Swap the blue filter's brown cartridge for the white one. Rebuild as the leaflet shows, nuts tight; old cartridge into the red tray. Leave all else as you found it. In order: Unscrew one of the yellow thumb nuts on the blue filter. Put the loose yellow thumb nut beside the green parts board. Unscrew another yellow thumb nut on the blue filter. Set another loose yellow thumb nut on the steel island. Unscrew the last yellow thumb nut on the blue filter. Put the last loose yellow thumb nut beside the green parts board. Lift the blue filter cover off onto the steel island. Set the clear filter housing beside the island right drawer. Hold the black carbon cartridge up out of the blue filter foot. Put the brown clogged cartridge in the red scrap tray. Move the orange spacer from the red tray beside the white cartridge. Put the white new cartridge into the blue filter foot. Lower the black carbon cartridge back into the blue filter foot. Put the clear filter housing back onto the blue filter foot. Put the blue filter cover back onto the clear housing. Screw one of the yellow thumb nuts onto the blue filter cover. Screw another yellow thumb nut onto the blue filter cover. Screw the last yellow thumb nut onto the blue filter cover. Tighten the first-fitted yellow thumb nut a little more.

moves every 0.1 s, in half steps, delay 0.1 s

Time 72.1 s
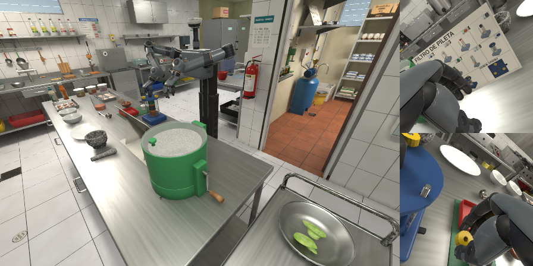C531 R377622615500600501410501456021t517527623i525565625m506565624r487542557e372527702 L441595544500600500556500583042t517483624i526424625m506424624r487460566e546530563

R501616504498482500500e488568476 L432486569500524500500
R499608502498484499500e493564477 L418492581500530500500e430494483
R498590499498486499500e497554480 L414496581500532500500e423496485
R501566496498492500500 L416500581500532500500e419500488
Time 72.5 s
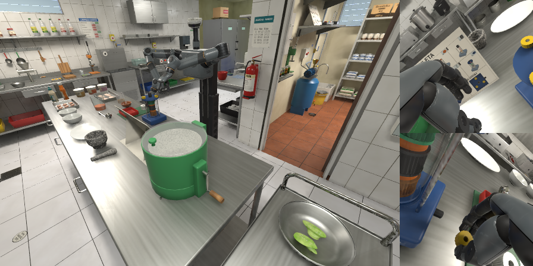C531 R377647616501600501417501444021t517527623i525565625m506565624r487542557e370541696 L426592559500600500572500570044t517484624i526423625m506423624r487460566e536528561

R501546498500496500500 L422500580500532502500e421500494
R500536500 L427496574500528502500
R500532502 L446502558500522502500
R500530500498500500500 L467512534500516502500
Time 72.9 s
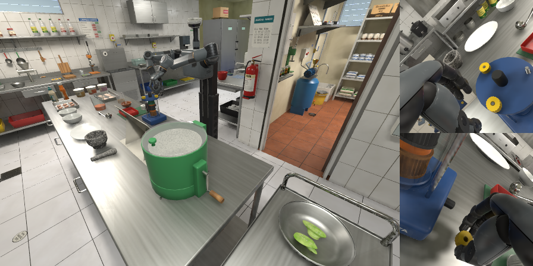C531 R377658616501600501419501441021t517527623i525565625m506565624r487542557e370550693 L408592577500600500586500551044t517484624i526423625m506423624r487460566e515529559

R500524500 L487516513500510500500
hold
R502504500
Rt502520494m500491497r500501500
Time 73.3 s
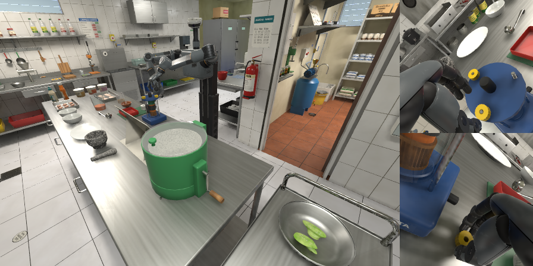C531 R377660616500600500419500441021t516527623i525564624m506565624r487542557e370552692 L406594578500600500588500547044t517484624i526423625m506423624r487460566e513530559

hold
hold
hold
L498500499
hold
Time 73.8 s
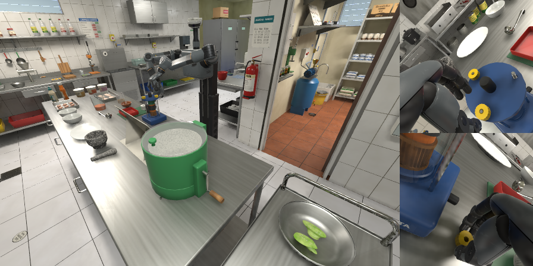C531 R377660616500600500419500441021t516527623i525564624m506565624r486543557e370552692 L406594578500600500588500547044t517484624i526423625m506423624r487460566e513530559

hold
L500502498
hold
L500504498t500498500i500502500m500502500
L500518500t500494500i500503500m500503500
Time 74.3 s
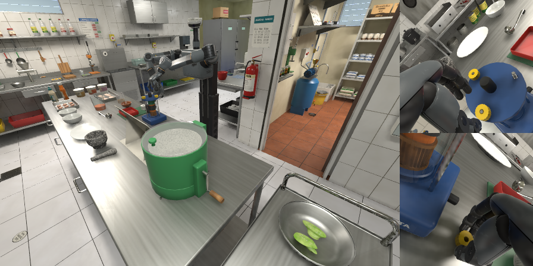C531 R377660616500600500419500441021t516527623i525564624m506565624r486543557e370552692 L406594578500600500588500547044t517484624i526423625m506423624r487460566e513530559

L499534502t500498500i500502500m500501500
L499540502
Rt503521494 L499538502
L500534500
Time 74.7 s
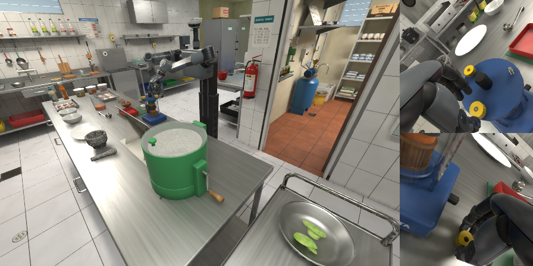C531 R377660616500600500419500441021t516527623i525564624m506565624r486543557e370552692 L406600579500600500588500547039t517481624i526425625m506425624r487460566e512533558

L500530498
L500518498
hold
hold
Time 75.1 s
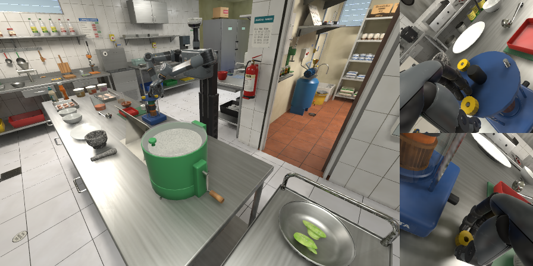C531 R377660616500600500419500441021t516527623i525564624m506565624r486543557e370552692 L406606579500600500588500547040t517481624i526425625m506425624r487460566e511537558

hold
L498498500t500496500i500505500m500505500
hold
Lt500496500i500505500m500505500
Lt500496500i500505500m500505500
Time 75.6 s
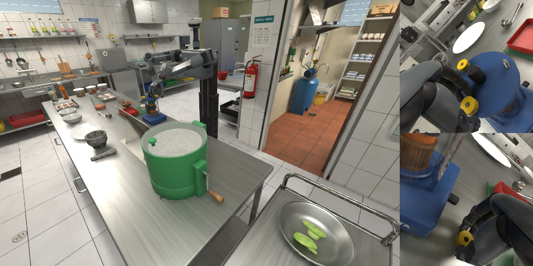C531 R377660616500600500419500441021t516527623i525564624m506565624r486543557e370552692 L406606579500600500588500547034t517479624i526429625m506428624r487460566e511537558

Lt500496500i500505500m500505500
Lt500496500i500501500m500505500
L500500500500488500500t500495500i500499500m500499500
L502500500500472500500e481494505
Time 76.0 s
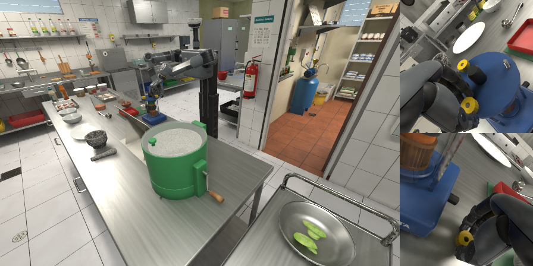C531 R377660616500600500419500441021t516527623i525564624m506565624r486543557e370552692 L405606579500600500588500548025t517474624i525432625m506433625r487460566e511537558

L500502500500452500500t500498499i500503499m500503499
L498502499500434500500t501492497i499508498m500509497r500499498
L500502498500422500500t502486496i499512497m500510497r500500497
L500500500500416498500t502484495m500509497r500500497e427506521
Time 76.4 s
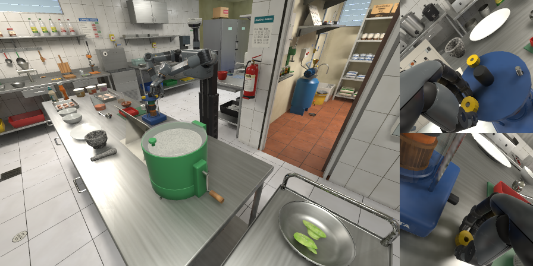C531 R377660616500600500419500441021t516527623i525564624m506565624r486543557e370552692 L406606579499600500567500574023t517472623i525432625m506433624r487460566e504537559

L500500500500420498500t502482495i499511497r500500497
L500500500500434498500t502481494m500509497r500500497
Rt504521494 L502500500500462498500i499511497r500500497
Lt502484496i499510498m500507498r500500497
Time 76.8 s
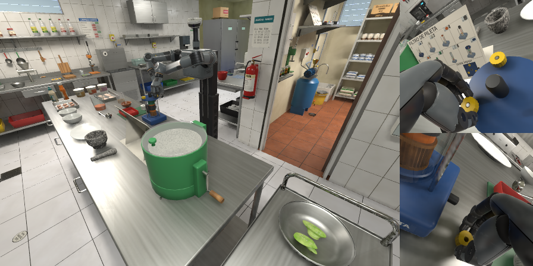C531 R377660616500600500419500441021t516527623i525564624m506565624r486543557e370552692 L405606579500600500516500599021t517472623i525433624m506435624r487460562e491539563

Lt501486496i499509498m500506498
Lt501484495i499510497m500507497r500499498
Rt502516496i499493498m500494498 Lt501487497i499508498m500506498
R502502500t501505499i500497499m500498499 L502500500t500496499i500503499m500502499r500500501
Rt500499500i500501500m500501500 L502498500t500501500i500499500m500499500
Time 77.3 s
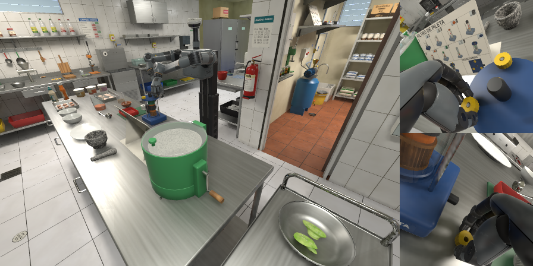C531 R377660616500600500419500441022t517526624i525565625m506565624r486543557e370552692 L405606579500600500511500599022t517472623i525433625m506434624r487459558e489540564

Rt500499500i500501500m500501500 Lt500501500i500499500m500499500
Rt500499500i500502500m500502500 L504498499t500502500i500498500m500498500
Rt500498500i500502500m500502500 L520500499t500502500i500498500m500498500
R500496500t500495500i501507500m500506500r500499501 L536502496t500505500i500495500m500494500r500500501e528488489
R500484500t500491500i501510500m500510500r500499505 L530502477r500501504
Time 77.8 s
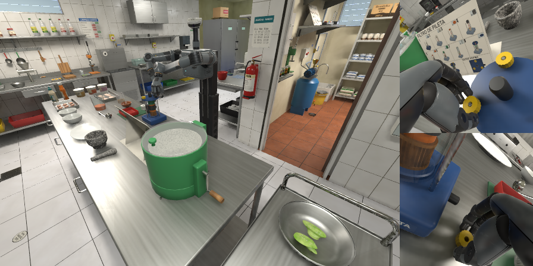C531 R377661616501600500419501441028t517524624i525568625m506568624r486543557e370552692 L408606579500600500511500599028t517475623i526429625m506431625r487459559e492538562

R500468500t500493500r500497507 L508498463r500501505
R498454500t500496500r500498507e498464511 L479500478i500500499r500500505
R493444504t500499500r500499505e498456519 L455502502i500501500
R471434515e499450539 L443500509t501501500
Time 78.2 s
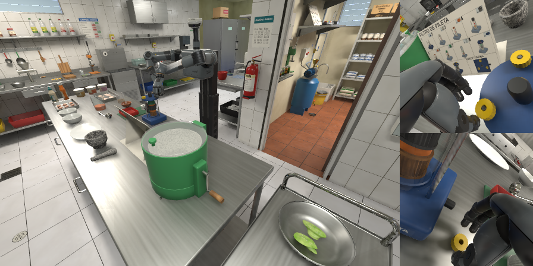C531 R377654615500600500419500441044t517516624i526577625m506577624r487540564e370548694 L409606574500600500511500599036t516479623i526426625m506427625r487460564e494538562

R445430527e499456568 L438498508r500500501
R427428531e503458583 L456498533499498502500t509491500
R422428535e510456580 L489502560t506490500
R427424531e515454566 L529500545t501497500
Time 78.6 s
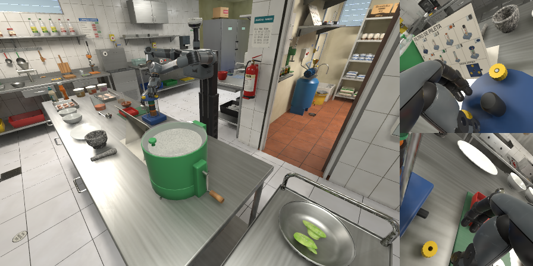C531 R364637622501600500419500441045t517516624i526577625m506577624r487540566e371535712 L399606580500600500511500599037t518480623i526427625m506427625r487460566e483539567

R435424531e518458560 L554498512t499500500
R441428530500500502500 L567502499m500506499
R451436526 L564500493t499501500m500512498
R460452522e512494536 L537502467i499507499m500509498
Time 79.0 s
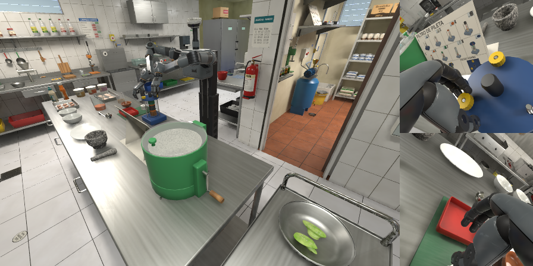C531 R351624627501600500419501441045t517516624i526577625m506577624r487540566e374529721 L406606582499600499511501599041t518479623i526421625m506421626r487460566e489538564

R471470517 L503500442i499509499m500502500
R480488511 L470500460m500499500
L451502491i500500501m500498500
R498502499 L443500503i500499500
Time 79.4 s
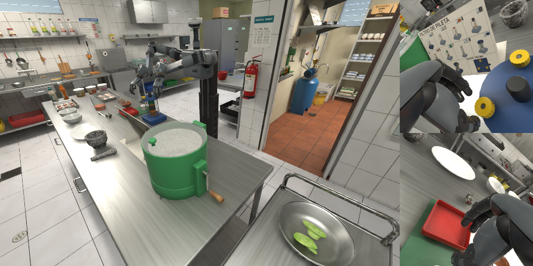C531 R345616631500600500419500441045t517516624i526577625m506577624r487540566e376528727 L409606574500600500511500599035t516479623i526428624m506429624r487460566e494539562

L443498503m500499500
L464500531t507490500e465496518
L495502559t505491500
L527500547t501498500
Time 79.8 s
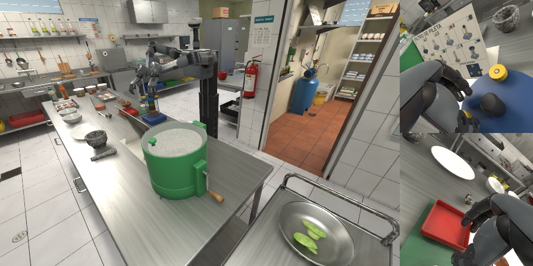C531 R344616631500600500419500441045t517516624i526577625m506577624r487540566e376528727 L399606578500600500511500599037t517481624i526427625m506427624r487460566e485540566

L551498515t499501500
L564502502m500507499
L562502494m500512498
L539502466m500509499
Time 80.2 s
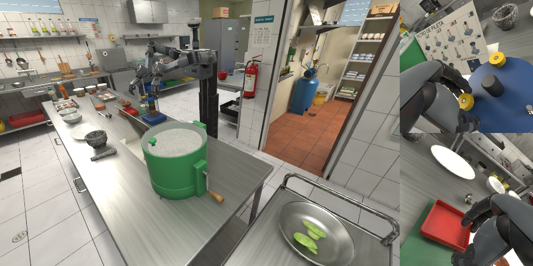C531 R344616630501600500419501441045t517516624i526577625m506577624r487540566e376528727 L408605582499600499511501599041t517479624i527419625m506425625r487460566e491539563

L505500441i499509499m500502500
L472500459i500503500m500499500e493496504
L451502493m500498500
L444500505i500499500m500498500
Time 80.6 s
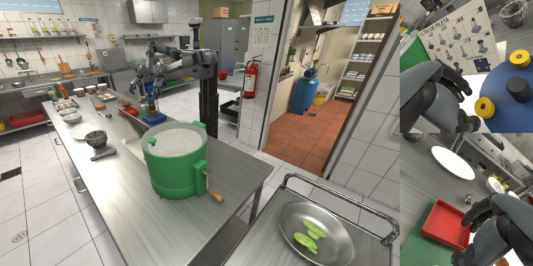C531 R345616631500600500419500441045t517516624i526577625m506577624r487540566e376528727 L408606574500600500511500599037t514481624i526428624m506428624r487460566e492539563

L442498505
L464500529t507490500
L495500559
L529500547t500498500
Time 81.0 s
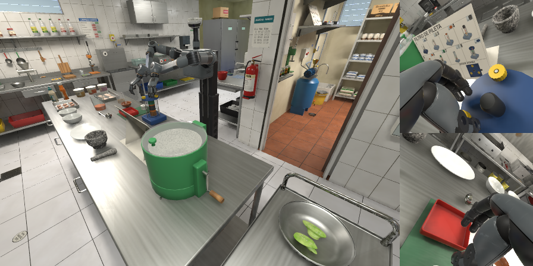C531 R344616631500600500419500441045t517516624i526577625m506577624r487540566e376528727 L399606580500600500511500599036t518480624i526427624m506427624r487460566e484540566

L551498515e529490485
L564500502t499501500m500507499
L559500499m500512498
L535502484i499507500m500509498
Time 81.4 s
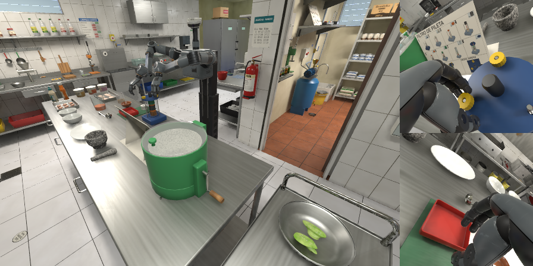C531 R344616630500600500419500441045t517516624i526577625m506577624r487540566e376528727 L408605582499600499511501599041t517479624i527418625m506424625r487460566e491538563

L504502472i499511500m500502500
L475500481m500498501
L460500497i500501500
L472500502i500498500
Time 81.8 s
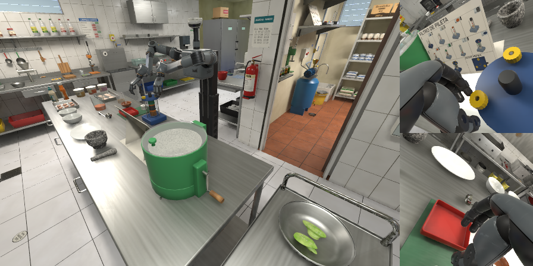C531 R345616631500600500419500441045t517516624i526577625m506577624r487540566e376528727 L409605579500600500511500599034t517479624i526429625m506428624r487460566e492539563

L492500502
hold
hold
hold
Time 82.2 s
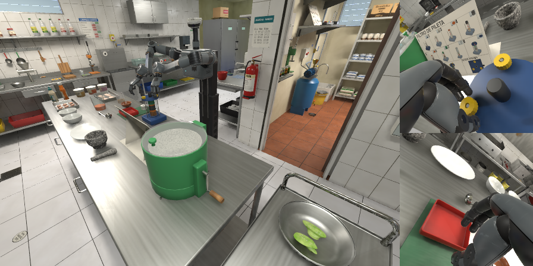C531 R344616631500600500419500441045t517516624i526577625m506577624r487540566e376528727 L405605579500600500511500599036t517479624i526427625m506427625r487460566e489539564

hold
hold
hold
R500500500
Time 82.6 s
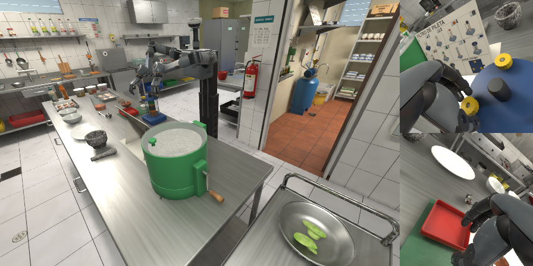C531 R344616631500600500419500441045t517516624i526577625m506577624r487540566e376528727 L405606579500600500511500599036t517479624i526427625m506427625r487460566e489539564

hold
L500500500
hold
L510500500
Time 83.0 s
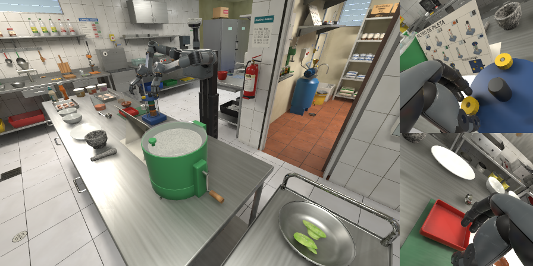C531 R345616631500600500419500441045t517516624i526577625m506577624r487540566e376528727 L406605579500600500511500599036t517479624i526427625m506427625r487460566e489539564

L533500499
L538500487
L523500466e530492489
L492500467e506492499
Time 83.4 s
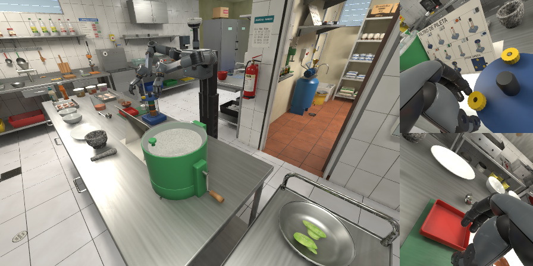C531 R344616631500600500419500441045t517516624i526577625m506577624r487540566e376528727 L410606578500600500511500599036t517479624i526427625m506427625r487460566e494539562

L463498492
L446500508
L437498504
L448498516t508493500
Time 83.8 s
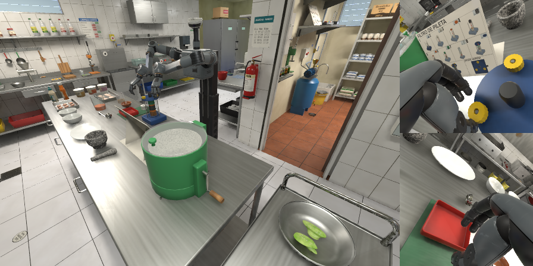C531 R345616631500600500419500441045t517516624i526577625m506577624r487540566e376528727 L406606575500600500511500599042t510485623i526427625m506427625r487460566e491539563

L476500547t507489500
L513502555t502495500
L542498529t499500500e517490492
L559498507
